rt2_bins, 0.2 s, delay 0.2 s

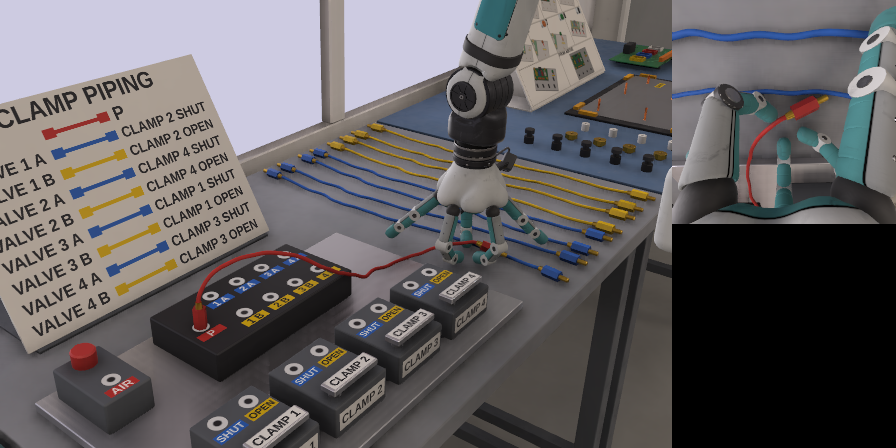R 486 -43 7, 0 -1 -100, -56 83 -1, 34, tips 0 -25 133, 111 -36 131, 14 20 133, -15 20 133, -113 -37 129. Base. Camera -2 843 558, 57 -69 -45, -77 -64 -1

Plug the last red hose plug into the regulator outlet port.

0 127 124 129 128 128 123 214 128 129 129 128 128 128 128 127 129 129 126 129 129 128 127 128 128 128
